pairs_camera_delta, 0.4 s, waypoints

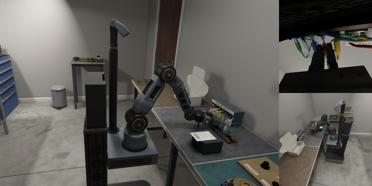R 499 185 1131, 95 30 0, 11 -34 93, 10. Base. Camera 598, 6 -94 -35

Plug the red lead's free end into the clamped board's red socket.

position x=+0 y=+5 z=+2 rotation rx=+0.0 ry=-0.1 rz=+0.2 grip=-10
